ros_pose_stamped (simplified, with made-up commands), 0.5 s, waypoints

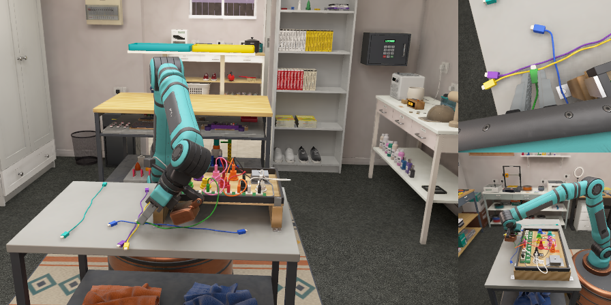R 705 361 44, 16 -58 -80, -97 -26 0, 12. Camera 1609 1023 568, -87 -40 -29, -42 91 2
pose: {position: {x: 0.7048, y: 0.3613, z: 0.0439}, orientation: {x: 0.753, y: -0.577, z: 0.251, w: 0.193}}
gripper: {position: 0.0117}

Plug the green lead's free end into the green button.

pose: {position: {x: 0.6720, y: 0.3859, z: 0.1356}, orientation: {x: 0.793, y: -0.608, z: 0.022, w: 0.017}}
gripper: {position: 0.0000}
